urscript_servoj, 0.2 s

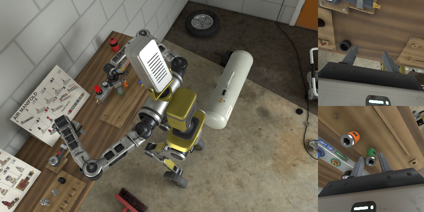R joints 98 22 -97 100 -84 85 18, 415 -43 872, 0 0 -100, -85 52 -1, 42. L joints 122 73 -110 104 101 -98 30, 399 375 958, 0 0 -100, 0 -100 0, 70. Torso joints 316. Base. Camera -395 591 2234, 32 -40 -86, -88 -46 -12
servoj([1.7090, 0.3907, -1.6989, 1.7482, -1.4630, 1.4766, 0.3211]) # right
rq_move(158) # right
servoj([2.1321, 1.2706, -1.9185, 1.8119, 1.7710, -1.7171, 0.5271]) # left
rq_move(94) # left
set_torso([0.316])
set_base([0.000, 0.000, 0.0000])

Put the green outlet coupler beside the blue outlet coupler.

rq_move(251) # right
set_base([0.000, 0.000, -0.0001])
